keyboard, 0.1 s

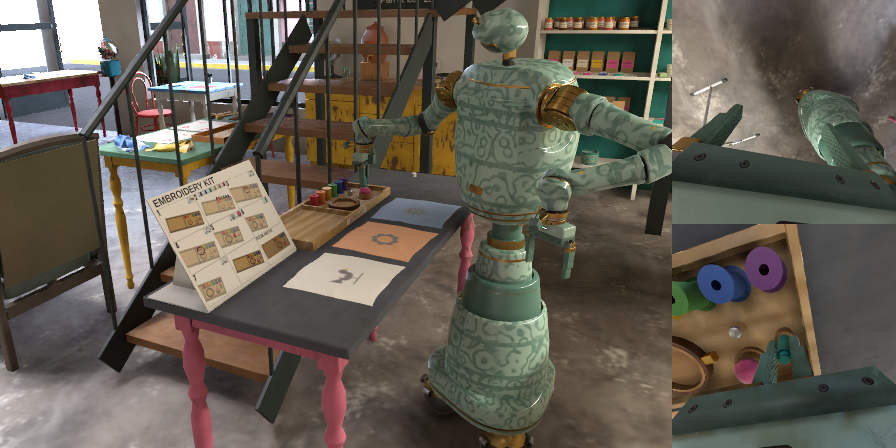R 96 628 2164, 0 100 1, 47 -1 88, 18. L 530 629 1377, 0 100 0, -48 0 88, 110. Base. Camera 1520, -1 35 94, 100 2 0

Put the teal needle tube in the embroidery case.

R> f2 x3
